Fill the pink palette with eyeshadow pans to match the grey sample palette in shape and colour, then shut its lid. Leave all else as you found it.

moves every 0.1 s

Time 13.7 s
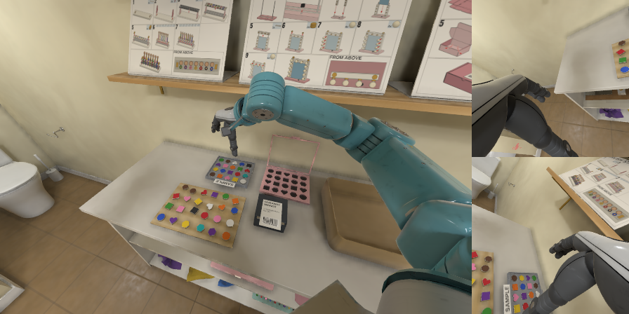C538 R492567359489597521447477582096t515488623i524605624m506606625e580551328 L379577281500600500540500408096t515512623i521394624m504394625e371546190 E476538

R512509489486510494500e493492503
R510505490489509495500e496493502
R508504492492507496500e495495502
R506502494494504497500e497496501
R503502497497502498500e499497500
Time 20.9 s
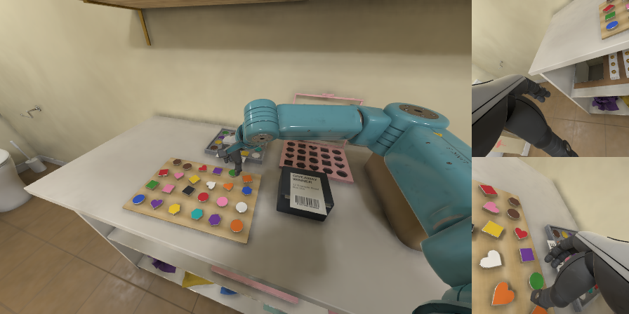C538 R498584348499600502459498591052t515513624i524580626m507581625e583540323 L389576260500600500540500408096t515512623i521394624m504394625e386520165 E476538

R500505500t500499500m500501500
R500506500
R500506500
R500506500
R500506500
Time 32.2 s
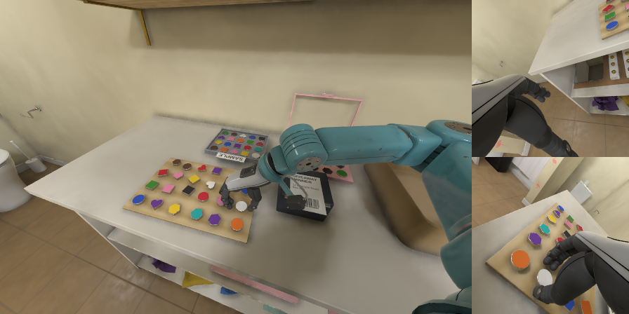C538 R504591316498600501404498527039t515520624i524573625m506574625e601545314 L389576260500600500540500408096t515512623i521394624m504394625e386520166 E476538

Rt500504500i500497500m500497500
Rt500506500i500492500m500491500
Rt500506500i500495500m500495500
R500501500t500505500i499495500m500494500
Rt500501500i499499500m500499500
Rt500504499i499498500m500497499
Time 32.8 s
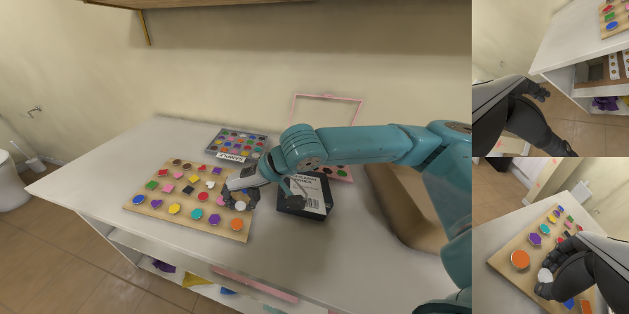C538 R504591316498600501404498527027t515525625i524566625m506567626e601545314 L389576260500600500540500408096t515512623i521394624m504394625e386520166 E476538

Rt500505498i500498499
R500500500t500506499i500497500m500496499
Ri500497499
R500499500t500505500i500498500
R500498500t500504499
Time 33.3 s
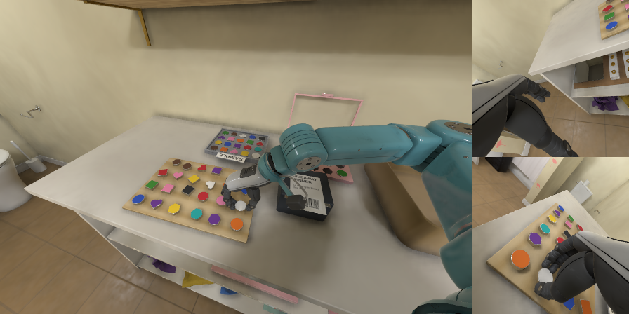C538 R504591316498600501404498527026t515525625i524565625m506567626e601545314 L389576260500600500540500408096t515512623i521394624m504394625e386520166 E476538

R500495500i500499500
R500491501m500497499
R502487509500501500500
R504486519500502500500
R507489531500503500500
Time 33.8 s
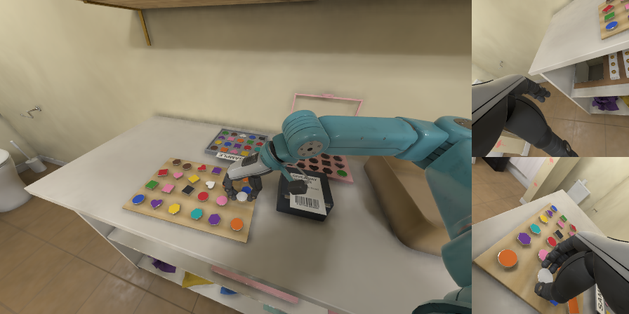C538 R505585322498600501404498528026t515525624i524565626m506567626e601543314 L389576260500600500540500408096t515512623i521394624m504394625e386520166 E476538

R510492540500504500500
R514496547500504500500
R517499550500504500500t500505499
R520500550500504500500t500506499
R522500549501503500500
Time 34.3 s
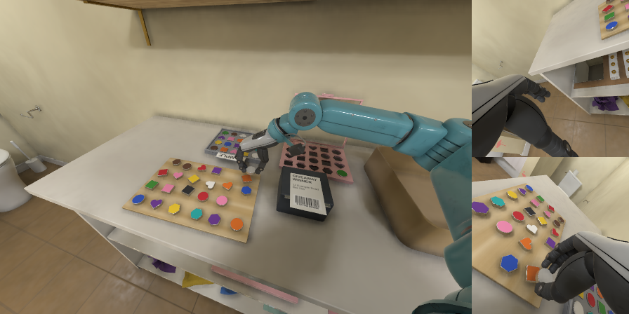C538 R514584347498600500406498535026t515525624i524565626m506567626e603543312 L389576260500600500540500408096t515512623i521394624m504394625e386520166 E476538

R525500548501503500500e500498500
R527500546500504500500i500498499m500496498
R530500544500504500500
R533500542501504500500
R536500540501504499500
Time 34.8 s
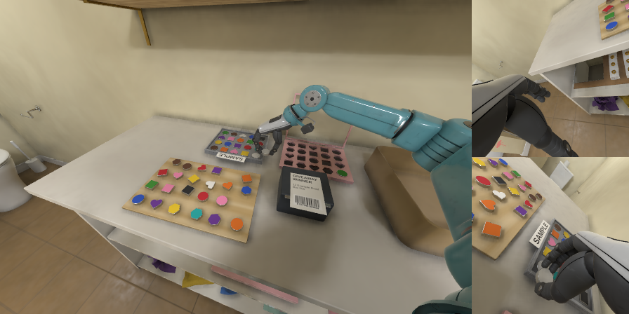C538 R530583370498600501409498541025t515525624i524565625m507567625e604544312 L389576260500600500540500408096t515512623i521394624m504394625e386520165 E476538

R538500537501504499500
R540500535500504500500
R542500533500504500500e497498502
R541502530500503499500e495497503
R538504526501503499500
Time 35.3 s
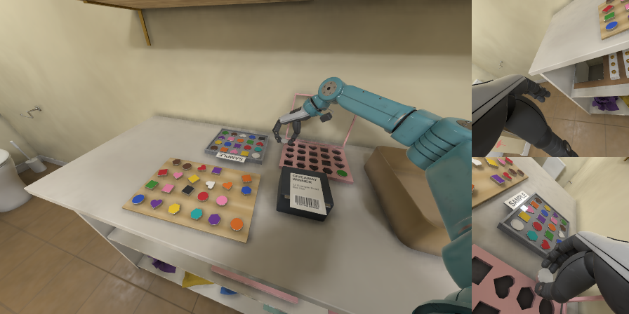C538 R551584388498600500412498547025t515525624i524565625m507567625e602544313 L389576260500600500540500408096t515512623i521394624m504394625e386520165 E476538

R530507520501503500500
R521509514500503500500
R511507508
Rt501504499i499499500m500497499
hold
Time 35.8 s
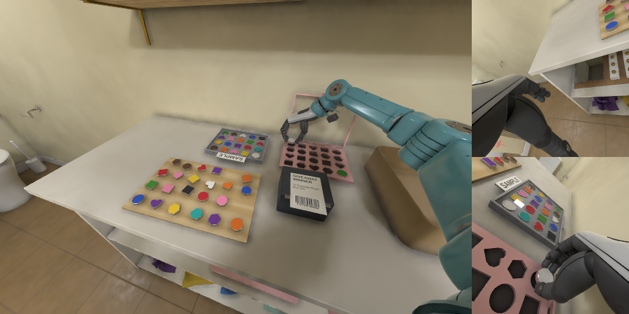C538 R559587393498600501413498549026t516525624i524565625m507567625e600545315 L389576260500600500540500408096t515512623i521394624m504394625e386520165 E476538

hold
R501501498
R502504497
R501505498
R500504499t500503500i500499500m500498500
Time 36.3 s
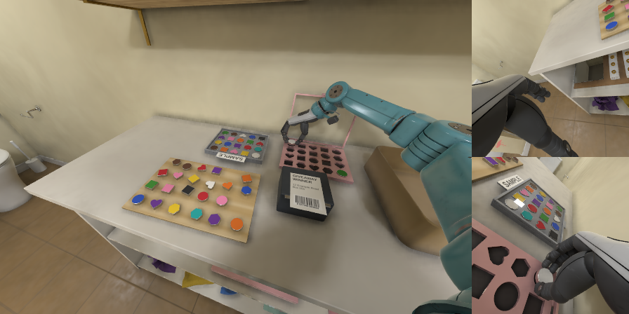C538 R559588392498600501413498550026t516525624i524565625m507567625e601545314 L389576260500600500540500408096t515512623i521394624m504394625e386520165 E476538

R500503500t500501500m500499500
Rt500499500i500501500m500501500
Rt500499500i500502500
Rt500498500i500503500m500502500
Rt500498500i500503500m500503500
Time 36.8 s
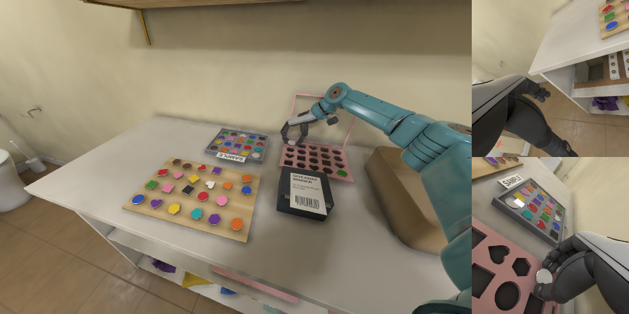C538 R559589392498600501413498550030t516523624i524568625m507568625e601546314 L389576260500600500540500408096t515512623i521394624m504394625e386520165 E476538

Ri500503500m500503500
Ri500503500
R500499500
R500495500m500501500
R499491499
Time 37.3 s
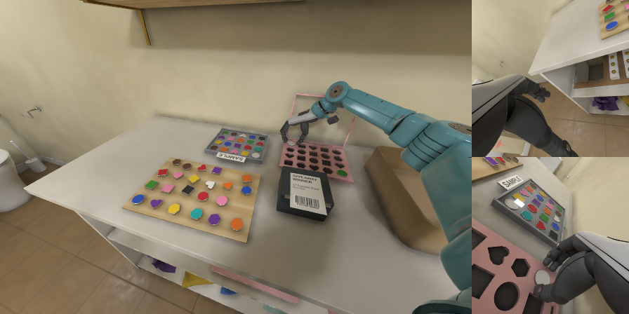C538 R559588392498600501413498550034t516522624i524571625m507571625e601545314 L389576260500600500540500408096t515512623i521394624m504394625e386520165 E476538

R492488496501498500500
R483487493501495500500
R472491488500493500500
R463497483499492500500
R457501480500492500500e495498504
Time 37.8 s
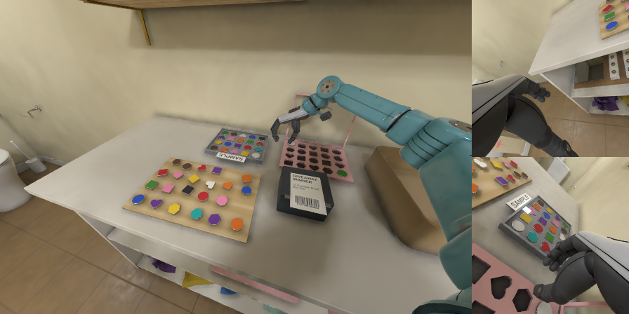C538 R546584386498600501408498540035t516522624i524571625m507572625e600544314 L389576260500600500540500408096t515512623i521394624m504394625e386520165 E476538

R453501480500492500500e492497505
R452500479500491500500t499500500
R452500479500491500500
R452500479500492500500
R453500479500492501500
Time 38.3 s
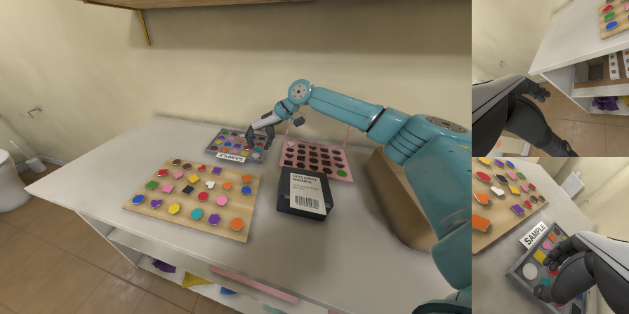C538 R520584375499600501403499526035t515522624i524571625m507572625e593544318 L389576260500600500540500408096t515512623i521394624m504394625e386520166 E476538

R453500479499492501500e480498510
R453500479499492500500
R452499479500491500500
R452500479500491500500
R452500479500492500500
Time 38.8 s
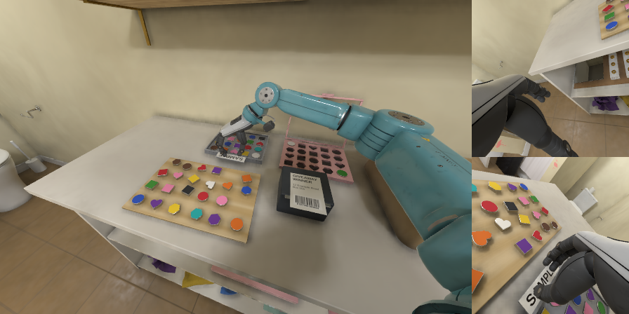C538 R495584364499600500401499510035t515522624i524571625m507572625e580544324 L389576260500600500540500408096t515512623i521394624m504394625e386520165 E476538

R453501479500492501500e469497508
R456502480500492501500
R460503482500492500500
R468505486500493500500
R477507490500494500500
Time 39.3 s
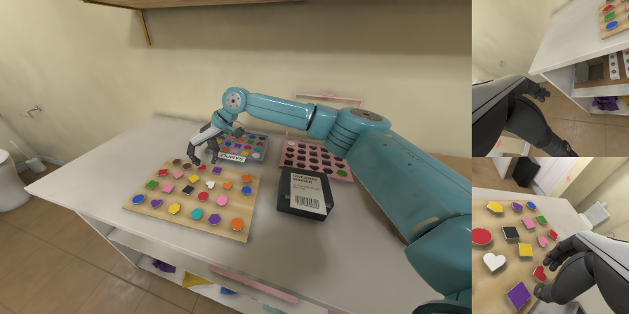C538 R474585355499600500400499496035t515522624i524571625m507572625e564544327 L389576260500600500540500408096t515512623i521394624m504394625e386520165 E476538

R488506495
hold
hold
hold
R500504500500498501500
R499508499
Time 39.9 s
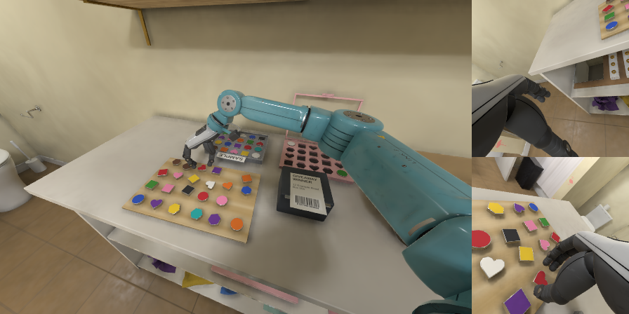C538 R472587354498600500400498493035t515522624i524571625m507572625e561545328 L389576260500600500540500408096t515512623i521394624m504394625e386520165 E476538

R499509500500498500500
R499508500
R500506500
R500503500
R500501500
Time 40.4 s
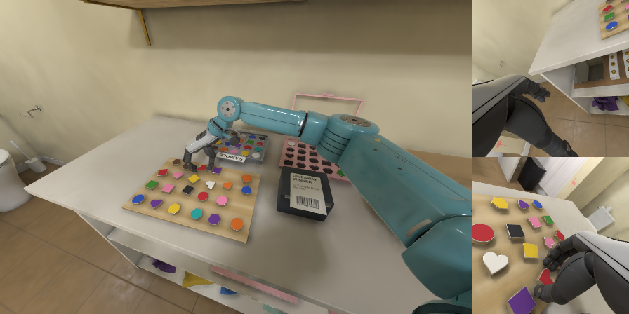C538 R472591354498600500400498492035t515522624i524571625m507572625e560547328 L389576260500600500540500408096t515512623i521394624m504394625e386520165 E476538

Rt500503500i500497500m500497500
Rt500509500i500495500m500491500
Rt500510500i500495500m500495500
Rt500505500i500495500m500494500
Rt500499500i500495500m500499500
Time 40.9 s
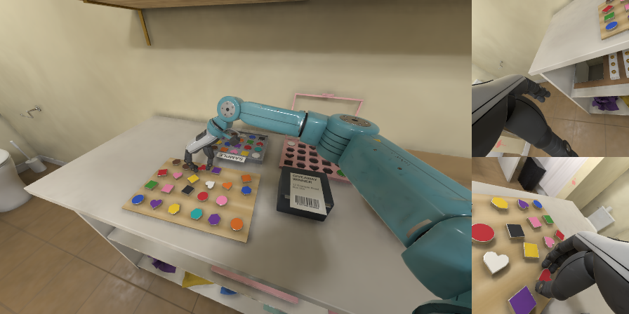C538 R472591354498600500400498492023t515527625i524565626m507567626e560547328 L389576260500600500540500408096t515512623i521394624m504394625e386520165 E476538

Rt500503499i500499500m500497499
Rt501508498i500499499m499496498
hold
hold
Rt500506499
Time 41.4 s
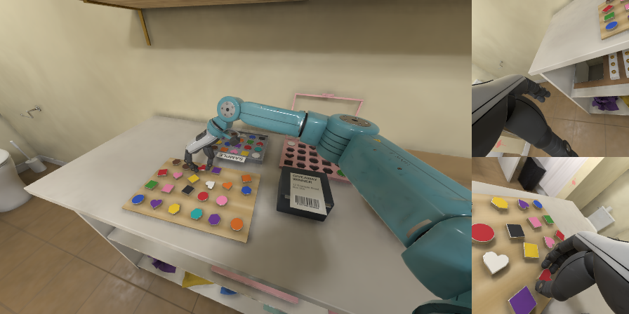C538 R472591354498600500400498492022t516528624i524564625m506567626e560547328 L389576260500600500540500408096t515512623i521394624m504394625e386520165 E476538

R500499500i499498500
hold
R500498500
R500495500t499505499i500499500
R502490501500501500500
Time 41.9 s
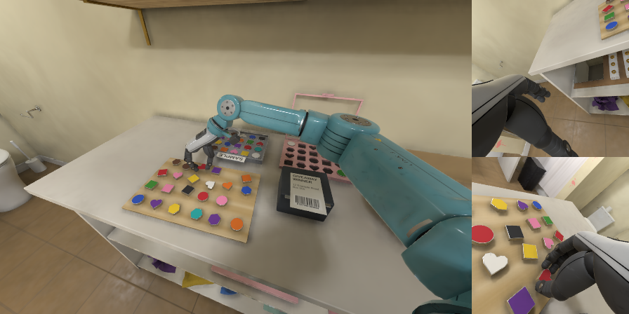C538 R472589354498600500400498492022t515528625i524564625m506567626e560547328 L389576260500600500540500408096t515512623i521394624m504394625e386520165 E476538

R508487502500506500500m501496499
R517487504500512500500t499505499e522488498
R529489507500516500500e533488496
R539492509500518500500e541491493
R545496511500519500500
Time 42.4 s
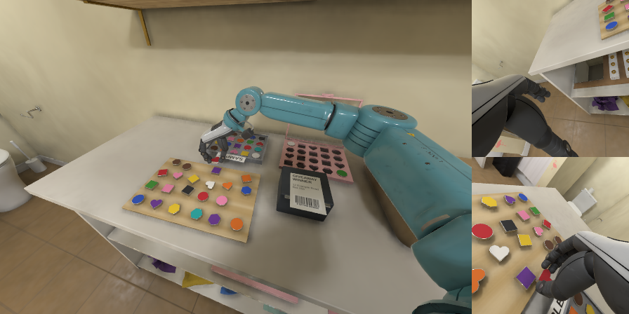C538 R486584357498600501402498517022t515528625i524564625m507567626e573542326 L389576260500600500540500408096t515512623i521394624m504394625e386520165 E476538

R548499512500519500500t500506498
R549500512500519500500
R550500512500520500500t500505499
R550500512500520500500
R549500512500519500500e533497481
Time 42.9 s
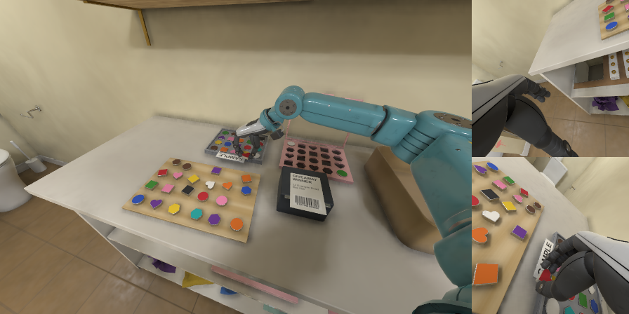C538 R512584363498600502414498551022t515528624i524564625m507567626e595542317 L389576260500600500540500408096t515512623i521394624m504394625e386520165 E476538

R549500512499519499500e532497479
R549500512499519499500e529500479
R549500512500519500500e526500479
R549501512500519500500
R547501511500520500500
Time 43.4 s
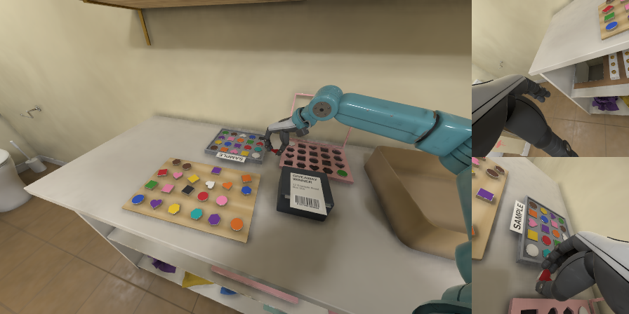C538 R538584369498600501437498578022t515528625i524564625m507567626e610541306 L389576260500600500540500408096t515512623i521394624m504394625e386520165 E476538

R542504510500519499500
R533507508500517499500
R523509506500514499500
R512507503500508500500
R504503501500503500500
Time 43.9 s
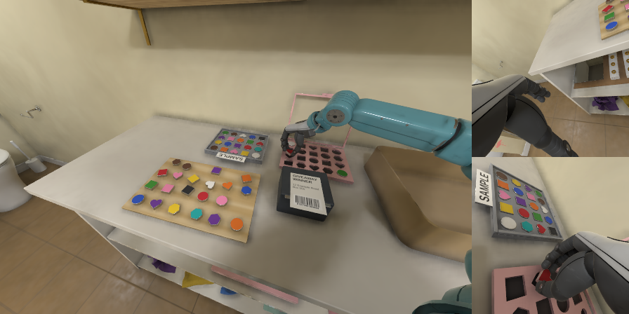C538 R551587373499600502458498591022t515528625i524564625m507567626e616542300 L389576260500600500540500408096t515512623i521394624m504394625e386520165 E476538

hold
hold
R499502499500497500500
R499504499500495500500
R500505500500496500500
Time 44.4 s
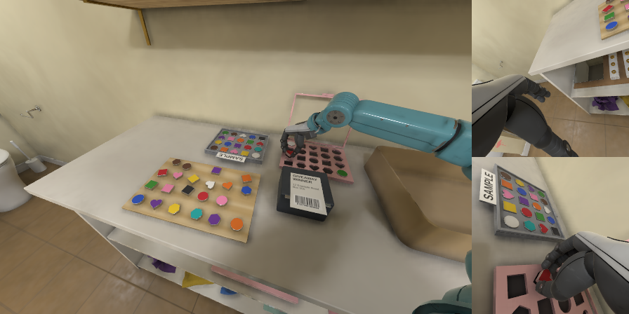C538 R551588372499600501454498589022t515528625i524564625m507567626e616543300 L389576260500600500540500408096t515512623i521394624m504394625e386520165 E476538

R500505500t500504500m500497499
Rt500501500i500499500m500499500
Rt500499500i500501500m500501500
Ri500502500m500502500
Rt500498500i500503500m500502500
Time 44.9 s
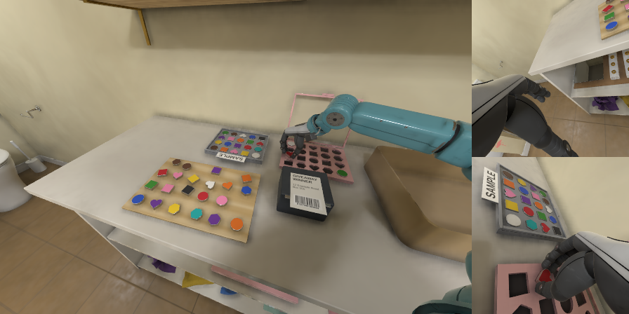C538 R551589372499600502453498588025t515526625i524565625m507568626e616543300 L389576260500600500540500408096t515512623i521394624m504394625e386520165 E476538

Rt500498500i500503500m500503500
Rt500497500i500504500
Rm500501499
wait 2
R500499500
R500496500
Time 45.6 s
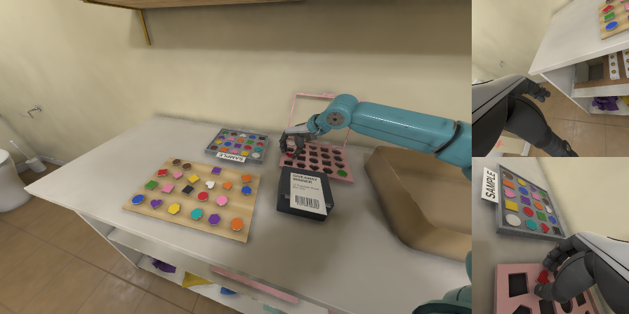C538 R551589372499600502453498588031t515524625i524570625m507570625e616543300 L389576260500600500540500408096t515512623i521394624m504394625e386520165 E476538

R498491500t501498500i500502500m499501500
R491488497500499500500t501497500i500503500m499503500
R481488494500498500500
R469492488500496500500
R460497484500496500500
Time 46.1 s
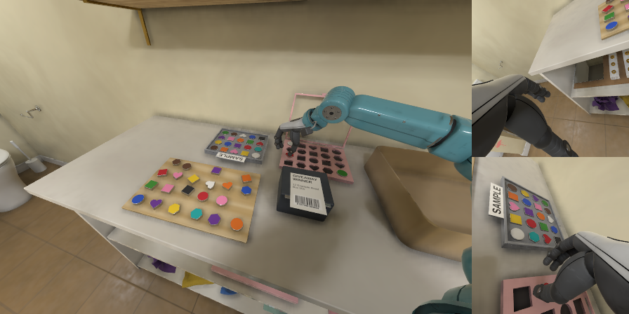C538 R544584370499600502451498587037t515521625i524573625m506573625e613542303 L389576260500600500540500408096t515512623i521394624m504394625e386520165 E476538

R455500479500496500500e483496517
R452500476500496500500e479495519
R452499473500496500500e478496519
R453500471500495500500e476497519
R454501469500495500500e474497519
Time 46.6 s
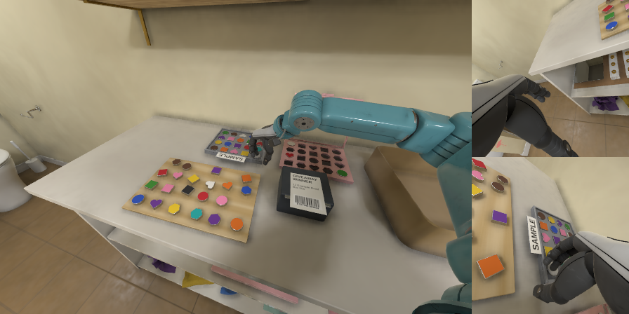C538 R522584358499600502445498584037t515521625i524573625m506573625e603540312 L389576260500600500540500408096t515512623i521394624m504394625e386520165 E476538

R455500467500496500500e471497519
R457500465500496500500e469497518
R459500463499496501500e469496516
R461500462499496501500
R462500461500496500500
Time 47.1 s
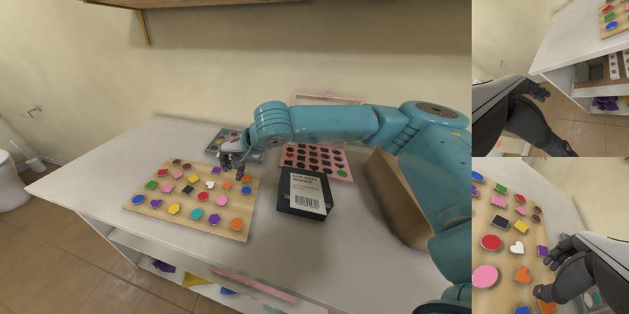C538 R496584338499600501438498579037t515521625i524573625m506573625e586538322 L389576260500600500540500408096t515512623i521394624m504394625e386520166 E476538

R463501459500495500500
R465501457500495500500
R469501458500496500500e459495508
R473503461500496500500e461495505
R480506470500496500500e470499503
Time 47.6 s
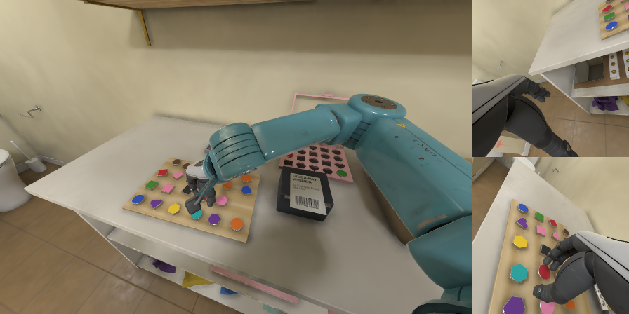C538 R479585317499600502432498574037t515521625i524573625m506573625e564537327 L389576260500600500540500408096t515512623i521394624m504394625e386520166 E476538

R487508478499497500500
R493506488
hold
hold
hold
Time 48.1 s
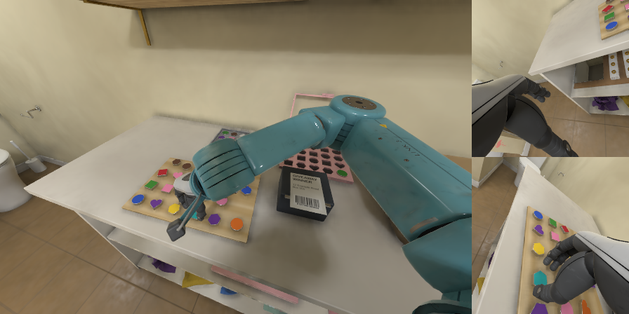C538 R475587311499600501430498572037t515521625i524573625m506573625e558538327 L389576260500600500540500408096t515512623i521394624m504394625e386520165 E476538

hold
R500504500500499500500
R500508500
R500510501
R500508500
